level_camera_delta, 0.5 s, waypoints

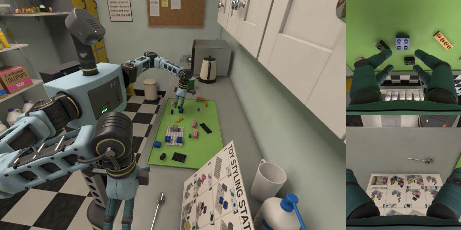R -105 413 224, 0 100 0, 12 0 99, 112, tips 19 -95 113, 19 94 113, -19 94 113, -19 -94 113. L 40 569 989, -18 98 2, -15 -1 -99, 43, tips 18 29 131, 19 -30 131, -19 -30 131, -19 29 131. Base. Camera 636, 0 55 83, 100 0 0

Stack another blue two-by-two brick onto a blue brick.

R500500500i500500500m500500500r500500500 L500536502501500499499t500500500i500500500m500500500r500500500 B500500500
